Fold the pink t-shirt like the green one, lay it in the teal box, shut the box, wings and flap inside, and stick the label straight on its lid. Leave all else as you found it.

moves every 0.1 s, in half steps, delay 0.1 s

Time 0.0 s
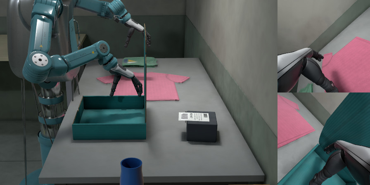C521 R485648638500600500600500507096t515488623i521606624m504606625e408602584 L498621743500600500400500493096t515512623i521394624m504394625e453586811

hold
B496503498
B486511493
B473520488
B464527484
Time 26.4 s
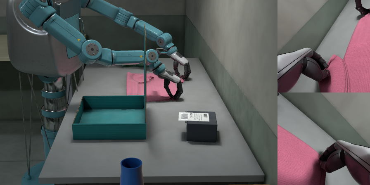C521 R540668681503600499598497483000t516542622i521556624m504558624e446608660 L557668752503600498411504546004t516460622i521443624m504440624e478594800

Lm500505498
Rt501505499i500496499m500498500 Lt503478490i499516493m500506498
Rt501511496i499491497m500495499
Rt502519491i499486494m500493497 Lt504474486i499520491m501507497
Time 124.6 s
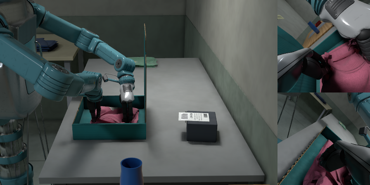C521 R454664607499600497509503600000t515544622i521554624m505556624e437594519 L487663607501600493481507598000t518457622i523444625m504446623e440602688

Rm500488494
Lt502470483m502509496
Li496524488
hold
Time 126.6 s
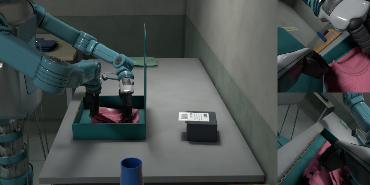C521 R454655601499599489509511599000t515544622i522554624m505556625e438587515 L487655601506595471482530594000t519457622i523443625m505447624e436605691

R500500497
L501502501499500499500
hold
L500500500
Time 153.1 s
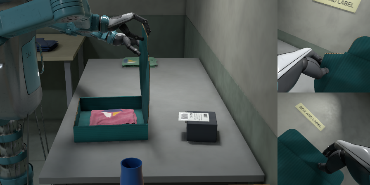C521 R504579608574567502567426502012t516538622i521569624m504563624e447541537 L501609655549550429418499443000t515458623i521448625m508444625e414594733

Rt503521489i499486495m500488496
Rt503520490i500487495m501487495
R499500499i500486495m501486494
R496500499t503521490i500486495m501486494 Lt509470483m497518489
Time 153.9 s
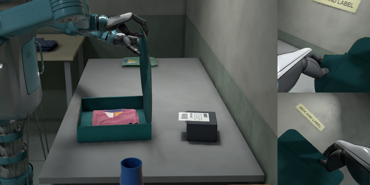C521 R502579608574567502567426502000t516547620i520560623m503560625e447541537 L501608655549550429418500443000t515458623i521448625m506444625e414594733

R487510499501500484500
R486512501502500483500t503522488i499483493m500483492
R485512502501500482500 Li498520490
R486514501501500482500e508514518
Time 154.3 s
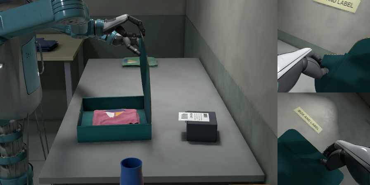C521 R500580608581559502559419502000t517548620i522561624m506560625e448543539 L501609655549550429418500443000t515458623i521448625m506443625e414594733

R489516501501500482500e508514521
R490518502501500482500e510514522
R493518502499498483500e505516518
R497516503499498489500t502520489i498482492m499482491 Lt511469483i498519490m500519488
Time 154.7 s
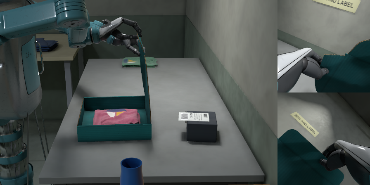C521 R497580608588547502547412501000t517549620i522561624m506560626e449546542 L501609655549550429418500443000t514458623i521448625m506443625e414594733

R500514503500500494500
hold
hold
hold
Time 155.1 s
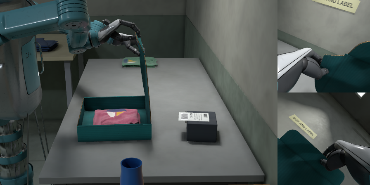C521 R497581608591542503542409501000t515549620i521561624m501560626e450547544 L501608655549550429418500443000t514458623i522449625m502443625e414594733

R501512499
R501514499t504519490m504481490
R501514499499500499500 Lt513469483
R500516500e504522498
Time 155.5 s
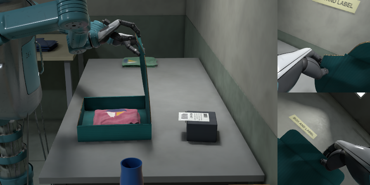C521 R496581608591541503541409501000t516549620i521562624m506560626e450547544 L501608655550550429418500443000t514458623i522449625m502443625e414594733

R499516501499500499500e505528494
R499518501499500499500e504526501
R499518501499500499500t501517490i499481492m496481489e503518506
R500516503e503514503
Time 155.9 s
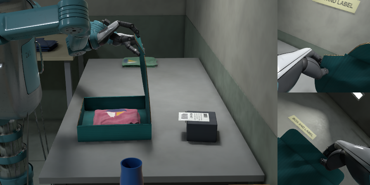C521 R496582607592539503539408501000t517550620i521561624m509560626e451551543 L501608655549550429418500443000t514458623i522449625m502443625e413594733

Re502508504
Lt514468482m503520487
Rt502516492m496480489
hold
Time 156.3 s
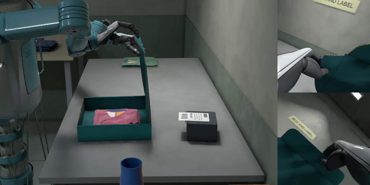C521 R496582607592538503538408501000t517550619i523561624m509560625e451551543 L501609655550550429418500443000t514458623i522449625m503443625e413593733

hold
R501514501499500501500
R499514501
R497514500500500500500e503514500
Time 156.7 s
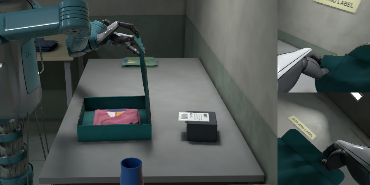C521 R495582608593538503538407501000t516550620i522561624m505560625e451551543 L501609655549550429418500443000t514458623i522449625m504443625e413593733

R497514500499498499500e503520494
R497512500e502522491 Lm501521486
R497512500499500499500e503522494
R497512500e501524501
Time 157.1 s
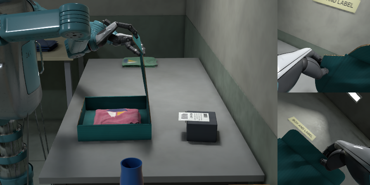C521 R494582608593536503536407501000t516549620i522561624m505560625e451554542 L501609655549550429418500443000t514458623i522449625m504443625e413594733

Re501518499
hold
Rt503516492m500480488
hold
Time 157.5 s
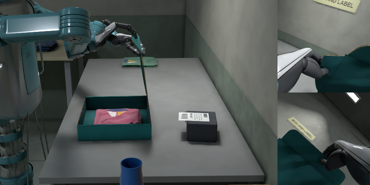C521 R494582608593535503535406501000t516549620i522561624m505560625e451557542 L501609655549550429418500443000t514458623i522449625m504443625e413594733

Lt515468482i497518491m501522485
hold
R500512500499500499500e501516499
R499514501500500494500e502526504
R497516500500502492500e503528506
R497518500499502489500e503530506
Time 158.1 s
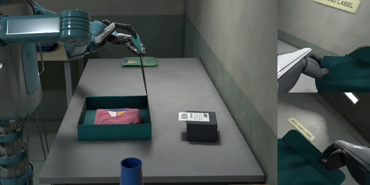C521 R494583608594533503533406501000t516549620i522561624m505560625e451559541 L501609655549550429418500443000t514458623i521449625m505443625e413594733

R496518502498502487500e503530506
R497518500498502487500t503515492m500479487e502532507
R497520500499500489500e500538500
R497520500499500489500e497546497 Li498517492
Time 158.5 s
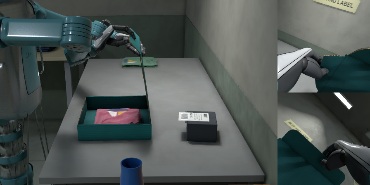C521 R493583608597524502524403501000t516549620i522561624m505560625e452564542 L501609655549550429418500443000t514458623i521449625m505443625e414594733

R497520500499500486500e497544497
R499520501499500486500e497540500
R499518501500500492500e497532500
R499516501500500494500e497524497
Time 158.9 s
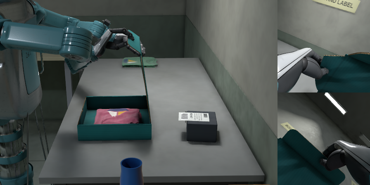C521 R492585608599513502513401500000t517549620i522560623m507559625e451572542 L501609655550550429418500443000t514458623i521448625m505443625e413594733

Re497516500
R501510501
hold
Lt516468482i498517491
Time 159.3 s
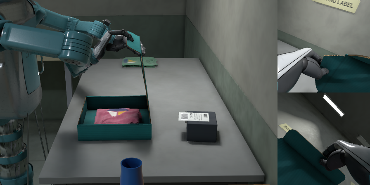C521 R491586608600510502510400500000t517548620i522560623m507559624e451575541 L501609655550550429418500443000t514458623i521448625m505443625e413594733

Rt503516493i498484493m498479487
R501510501499500499500
R499514501498500496500e497522500
R499518501500502492500e496532502
R497520500499502489500t504517491e495532506
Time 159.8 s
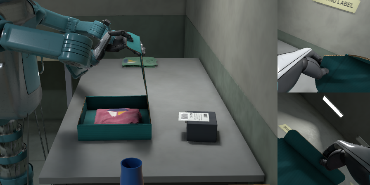C521 R491587608600507502507400500000t517548621i522560623m506559624e451576541 L501609655550550429418500443000t515458623i522449625m505443625e414594733

R497520500499500489500e493530505
R496520502500500492500e493530502
R497520503500500494500e493528502
R499520501500500494500t504515493i498486494m499481489e493526502
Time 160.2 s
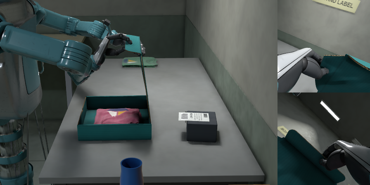C521 R490589608600498502498400500000t517547621i522559623m506559624e450582542 L501609655550550429418500443000t515458623i522449625m505443625e413594733

R499520501t503511495i499490496m499483490e493526499
R500518500500500497500t502507497i499493498m499488494e493526499
R500518500t501503499i501498499m500496498e493524499
R501518499t501501499i501500500m502500500e491522498
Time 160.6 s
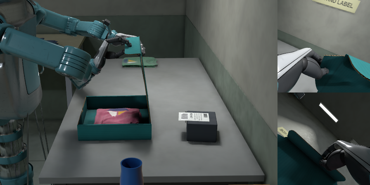C521 R490591608600495502495400500000t516546622i521559623m504559624e448587541 L501609655549550429418500443000t515458623i522449625m505443625e414594733

R501518501t500500499i501501500m501501500e491524498
R501516501500500500500e491524498
R501518501499500499500t500499500m501498499e491522498
R503518500t500496500i500500499m501499498e490522499
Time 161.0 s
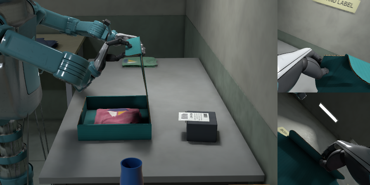C521 R490593608600494502494400499003t516546621i522564624m506564626e447591541 L501609655550550429418500443000t515458623i522449625m505443625e414594733

R503518500t500496501e489522498
R501518501500500500500e490522499
R501518501499500499500e490522499
R504518501499500499500i499495498m500494497e490522499
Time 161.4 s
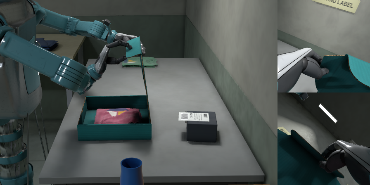C521 R490596608600493501493400500011t516542622i522568624m507568626e445595540 L501609655550550429418500443000t515458623i522449625m505443625e413593733

R504516501i499494498m499493497e490520499
R504518501500500500500m499492497e490520499
R503516500i500494498m499492497e490518499
R504512498i500494499m500491497e491516498
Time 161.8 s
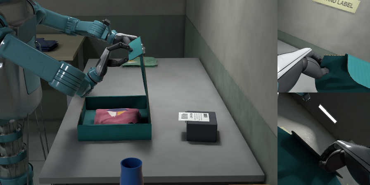C521 R491598608600491501491400499010t516541622i521566623m506566625e443599540 L501608655550550429418500443000t516458623i522448625m505444625e414594733

R504508498499500499500i500494499e494510497
Rm500493498
Ri500497499
Rt500493501i500504502m499502502 Lt513469482i497520490
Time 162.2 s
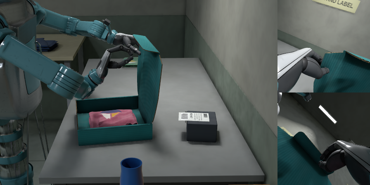C521 R491600608600491501491400500003t516541622i521560622m506559622e442601540 L501608655549550429418500443000t518458623i522447625m505446623e414594733

Rt499490502i500506503m499505503
Rt499490502m499506503
Ri500501501
Rt500496500m499502500
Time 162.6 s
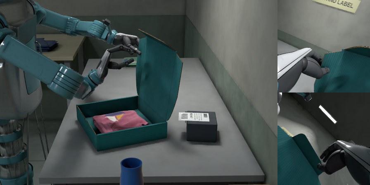C521 R491600608600491501491400500017t515532624i521565625m505563625e442601540 L501608655550550429418500443000t519458623i522447625m505447623e414594733

Rt500498500 Lt511469482m501517488
R500500497500498503500t500498500
R501500487505496507500m500501500
R503498476508494512500t500498500i500502500m500502500e487504464
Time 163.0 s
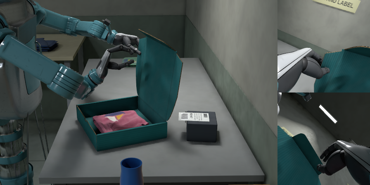C521 R491600607600492502492400500020t515529624i521565625m504565625e442601539 L501608655550550429418500443000t519458623i522447625m504447623e414594733

R505496462512490519500e479508443
R506496452514488523500t500498500i500502500m500502500e474502430
R508496450514486526500 Lt510469482
R509494451515486525500t500498500i500502500m500502500
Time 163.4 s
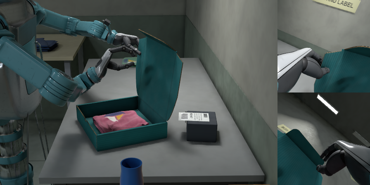C521 R493600599599507509508401491024t515527624i521567625m504567625e438602528 L501608655550550429418500443000t519458623i522447625m504447623e414594733

R511496453515486525500
R512496454515486525500t500498500i500502500m500502500
R512496454515486525500
R512496454514486526500t500498500i500502500m500502500
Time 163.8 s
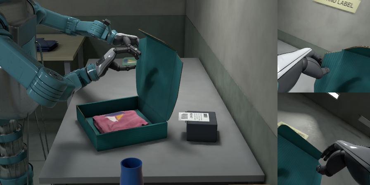C521 R495599589595524522528406482028t515526624i521569625m504569625e433597514 L501608655550550429418500443000t519458623i522447625m504447623e414594733

R514496455514486526500m500501500e473458443 Lt509469482i497521489m502516489
R515498457515486525500t500497500i500502500m500502500e472456447
R518498457515486525500m500501500
R521498457514486526500i500502500m500502500 Lt509469482i498520490m502516489
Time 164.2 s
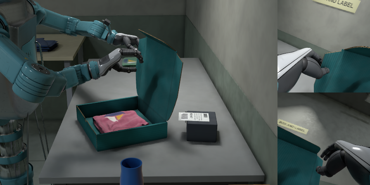C521 R498599580586538535547415476033t515523624i522571625m504571625e427589502 L501608655550550429418500443000t518458623i521447625m503447623e414594733

R523498456514486526500
R525498458514486526500t500498500i500502500m500502500
R528498458514486526500
R532498459515486525500t500497500i500502500m500502500
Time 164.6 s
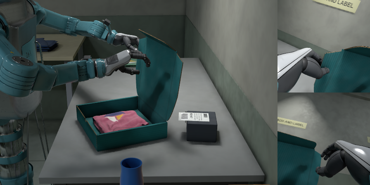C521 R502599572573549548565429473036t515522624i522573625m504573625e419581493 L501608655550550429418500443000t518458623i522447625m504447623e414594733

R532498462515488525500
R532500465514488526500t500498500i500502500m500502500
R535500467514486526500
R537500471515486528500t500498500i500502500m500502500 Lt508469483
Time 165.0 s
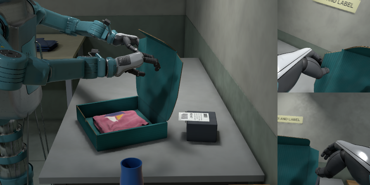C521 R509599564557556560580446474041t515519624i522575625m504575625e414575489 L501608655550550429418500443000t518458623i522447625m504447623e414594733

R537502477515486528500m500501500
R537502483515486525500
R540502485515486525500
R545502489514486526500
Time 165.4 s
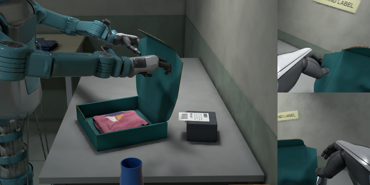C521 R516600560539557572591466478044t514518624i522576625m504576625e417569489 L501608655550550429418500443000t518458623i522447625m504447623e414594733

R548502489514486526500
R550504489514488526500
R555504490514488526500e562462562 Lt507469482m501515490
R552504493514488523500e561482567
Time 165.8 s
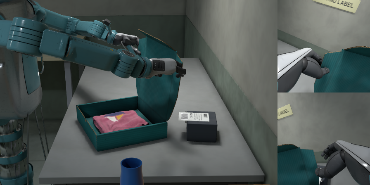C521 R526600558520554582598486485044t514518624i522576625m504576625e427556498 L501608655550550429418500443000t518458623i522447625m504447623e414594733

R541506497509490519500e549496559
R530500500506494511500
R513502501503498506500
R503502500
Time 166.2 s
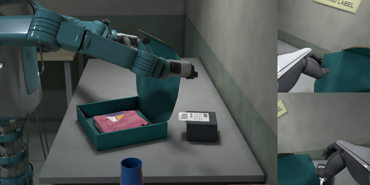C521 R533601558508550586600499491044t514518624i522576625m504576625e438555510 L501609655550550429418500443000t517458623i522447625m504447623e414594733

hold
R500500500500500500500
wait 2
R502502507
R505504515
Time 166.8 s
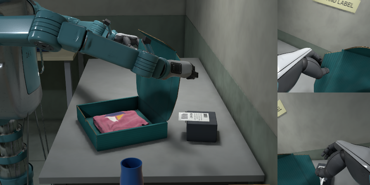C521 R534601558508550586600500491044t514518624i522576625m504576625e438555511 L501608655550550429418500443000t517458623i522447625m504447623e414594733

R508508527
R509510532 Lt506469482
R506512532
R503512532
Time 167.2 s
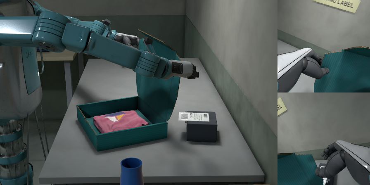C521 R535603564508550586600500491044t514518624i522576625m504576625e440556513 L501608655550550429418500443000t517458623i522447625m504447623e414594733

R500512533t501505500i499497500m500498500
R499514534t501502500i499498500
R496516531t501505500i500497500
R494516530t501513498i500491499m500495499
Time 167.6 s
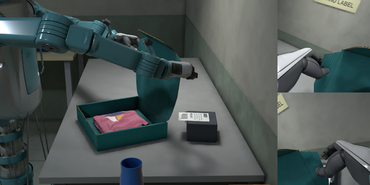C521 R535606571508550586600500491039t515520624i521574625m504574625e442558515 L501608655550550429418500443000t517458623i522447625m504447623e414594733

R494514524t500500501i500499500m500499500
R495510517t500507499i500494499m500496499
R498506509t499494501i500503500m500500501
hold
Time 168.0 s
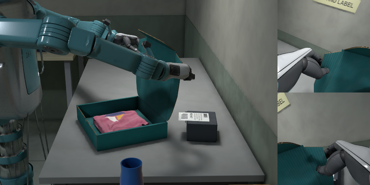C521 R534608576508550586600500491028t515527624i521569625m504571625e442559516 L501608655550550429418500443000t517458623i522447625m504447623e414594733

R500500500i500503501
hold
Rt500502500i500499500m500498499
Rt501504500
Rt501511498i500494499m500496499
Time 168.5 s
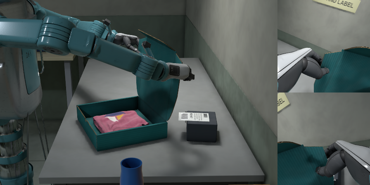C521 R534608576508550586600500491035t515522624i521572625m504571625e442559516 L501608655550550429418500443000t517458623i522447625m504447623e414594733

Rt500503500i500496500m500497500
Rt501511498i500493499m500496500
Rt500498501i500500501m500499501 Lt505468483m501515491
Rt500503500i500498500m500499500
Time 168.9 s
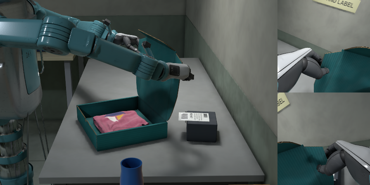C521 R534608576508550586600500491022t515530624i521566625m504567625e442559516 L501608655550550429418500443000t517458623i522447625m504447623e414594733

Rt501512497i500491498m500495499
Rt499500500i500498500m500499500
Rt500507498i500495499m500496499
Rt499494502i500502501m500499500 Lt505468482m500514491
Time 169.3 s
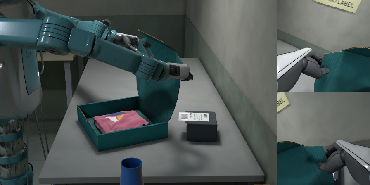C521 R534608576508550586600500491010t516537622i521560624m504564625e442559516 L501608655550550429418500443000t517458623i522447625m505447623e414593733

Rt500498501m500500501
Rt501505499i500496499m500498500
Rt500499500i500501500m500501500 Li498521489m502515490
Rt500506498i500496499m500497499
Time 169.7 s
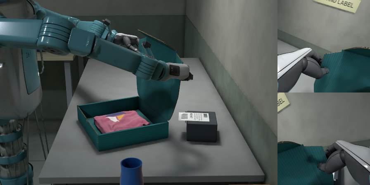C521 R534608576508550586600500491012t515535623i521561625m504563625e442559516 L501608655550550429418500443000t516458623i521447625m503447623e414593733

Rt499497501i500502501m500499500
Rt500502500i500499500 Li499520490m503516490
Rt501513495i499492497m500496498
Rt503526488i499483493m500491496
Rt503522490i499486494
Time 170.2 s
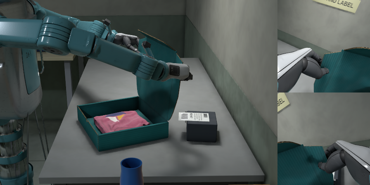C521 R534608576508550586600500491004t516540622i521557624m504561624e442559516 L501608655550550429418500443000t515458623i520447625m503447623e414593733

Rt503518492
Rt504523488i499483492m501492496
Rt504524487m501491496
Rt504525487i501480491m501490496
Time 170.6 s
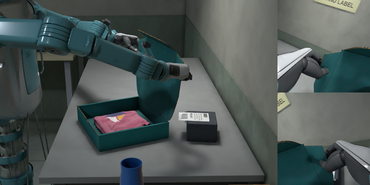C521 R534608576508550586600500491000t515544621i519556623m504559623e442559516 L501608655550550429418500443000t515458623i520447625m503447623e414594733

hold
hold
hold
hold
hold
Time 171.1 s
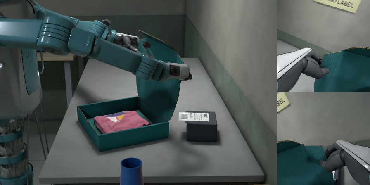C521 R534608576508550586600500491000t516544621i521555624m505558624e442559516 L501608655550550429418500443000t515458623i520447625m503447623e414594733

hold
R494500497500504500500
R486500495500506500500
R478502491500510500500
R471502490500512500500
